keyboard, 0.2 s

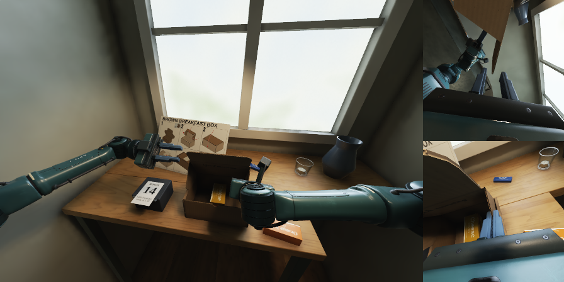R 124 353 359, 17 55 82, 97 4 -23, 2. L -113 248 390, 99 0 -17, 14 -56 82, 30. Base. Camera 1429, 0 46 89, 100 0 0

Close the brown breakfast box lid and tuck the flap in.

R> x2 L> d7 s1
